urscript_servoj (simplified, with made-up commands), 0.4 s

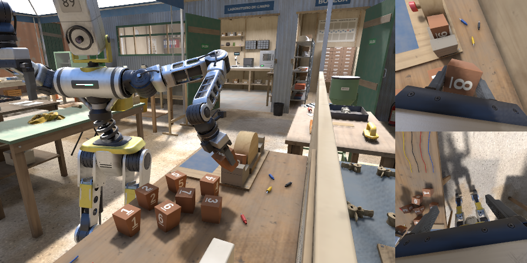R joints 124 8 -96 74 -57 98 -114, 427 9 409, 0 0 -100, 0 -100 0, 110. L joints 38 110 -65 118 -104 88 -28, 175 561 159, -38 38 -84, 70 72 1, 58. Torso joints 460. Base. Camera 979 633 507, -93 -20 -30, -20 98 -1
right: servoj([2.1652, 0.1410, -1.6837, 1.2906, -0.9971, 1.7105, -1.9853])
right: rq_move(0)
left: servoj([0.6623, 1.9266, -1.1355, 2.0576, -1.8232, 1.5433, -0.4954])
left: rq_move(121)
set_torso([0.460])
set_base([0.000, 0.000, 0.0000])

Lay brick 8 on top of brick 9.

left: servoj([0.5753, 2.0532, -1.3120, 2.0375, -1.7765, 1.6213, -0.3056])
left: rq_move(145)
set_base([0.000, 0.000, -0.0003])
